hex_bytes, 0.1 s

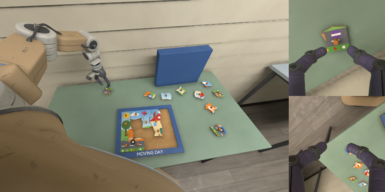R 404 301 28, 0 100 0, -85 0 52, 33, tips 0 -25 146, 0 25 146. L -272 556 535, 1 100 1, -89 0 46, 34, tips 0 26 146, 0 -25 147. Base. Head 31 52. Camera 628, 0 78 62, 100 0 0

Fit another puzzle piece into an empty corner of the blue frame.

8047FE7FF800800800BAB8008008008008008007F47FC8727F58297FECCD8007CD800800833800800800800800800
